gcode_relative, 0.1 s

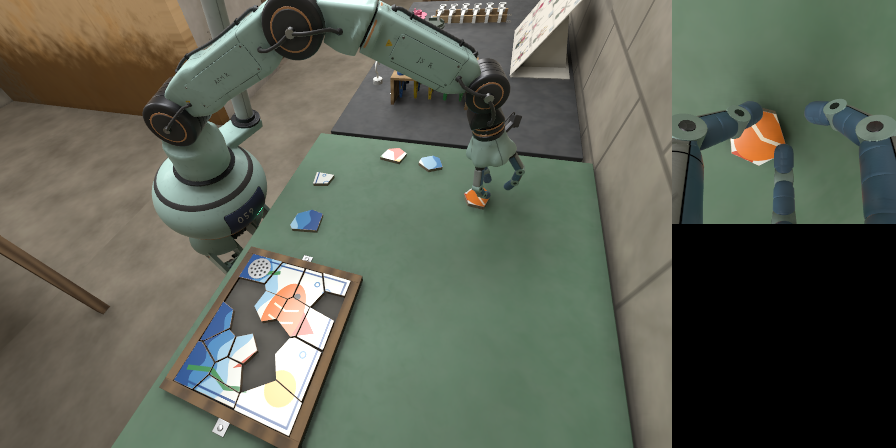R 618 309 43, 25 11 -96, 71 -70 10, 40, tips 0 -28 147, 24 14 147, -24 14 146. Base. Camera 696 -305 596, -46 46 -76, 80 58 -14

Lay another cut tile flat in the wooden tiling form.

G91 G1 X-6.2 Y-3.3 Z-0.6 A-0.7 B4.0 C-7.0 S65.5
